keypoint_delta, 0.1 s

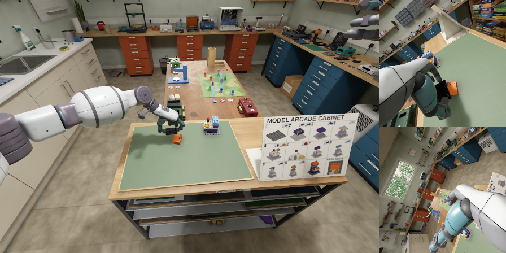R 382 53 408, -74 12 66, 65 38 66, 119, tips 21 -14 152, 30 130 154, 6 130 155. L -100 589 587, 1 100 0, -99 1 -17, 33, tips 24 -21 138, 25 -94 139, 9 -55 79. Camera 670, 0 69 73, 100 0 0

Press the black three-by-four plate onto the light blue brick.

R500500500 L543485512519500497484500509t501476493i503523492m500500500
